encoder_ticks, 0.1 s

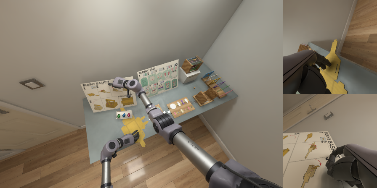R joints 43 -11 35 -123 37 79, 718 59 219, 53 20 -83, 36 83 43, 0, tips 32 78 94, 26 110 121, 5 40 64, -11 37 59, -27 36 54. L joints -16 -1 88 -130 66 47, 321 45 15, 45 -17 -88, 26 96 -5, 96, tips 16 9 123, 26 -102 125, 5 -106 125, -16 -106 122, -40 -102 103. Torso joints 663. Base. Camera 224 -18 879, 47 -13 -87, -27 -96 0
2535,1918,2442,651,2465,2947,0,32,78,94,26,110,121,5,40,64,-11,37,59,-27,36,54,1864,2034,3050,570,2802,2579,96,16,9,123,26,-102,125,5,-106,125,-16,-106,122,-40,-102,103,663,0,0,2048

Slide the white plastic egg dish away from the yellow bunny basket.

2533,1917,2445,645,2463,2954,0,32,78,94,26,109,121,5,40,64,-11,37,59,-27,36,55,1846,2055,3051,594,2782,2579,96,23,9,123,25,-97,126,5,-106,125,-16,-106,122,-40,-102,103,663,0,0,2048
